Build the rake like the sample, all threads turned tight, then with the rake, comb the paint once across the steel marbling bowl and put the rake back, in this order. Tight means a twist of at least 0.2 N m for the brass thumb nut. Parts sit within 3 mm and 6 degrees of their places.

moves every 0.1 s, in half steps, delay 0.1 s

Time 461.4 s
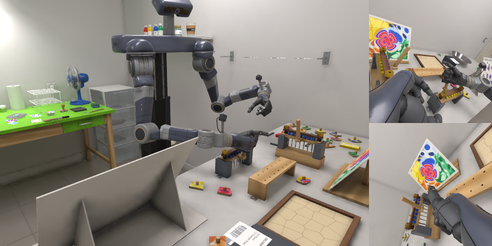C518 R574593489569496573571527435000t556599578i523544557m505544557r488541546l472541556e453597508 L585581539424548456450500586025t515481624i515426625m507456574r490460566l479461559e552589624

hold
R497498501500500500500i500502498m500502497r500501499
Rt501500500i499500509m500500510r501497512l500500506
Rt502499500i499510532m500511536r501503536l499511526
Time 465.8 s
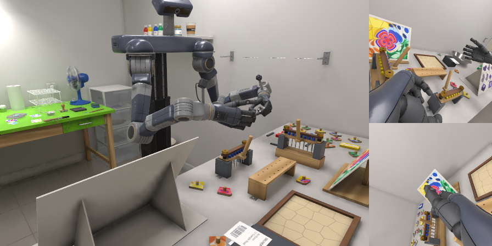C518 R552557464569496572570528435000t565595580i523580605m505584611r487578606l468569591e449592492 L585581538424548456450500586025t515481624i515426625m507456574r490460566l479461559e552589624

hold
hold
hold
hold
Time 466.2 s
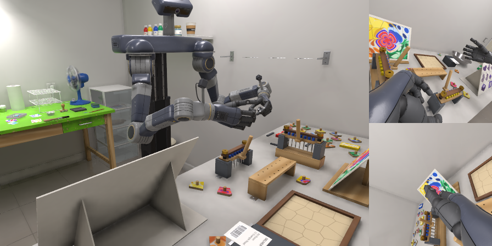C518 R552557464569496572570528435000t565595580i523580605m505584611r487578606l468569591e449592492 L585581538424548456450500586025t515481624i515426625m507456574r490460566l479461559e552589624

done
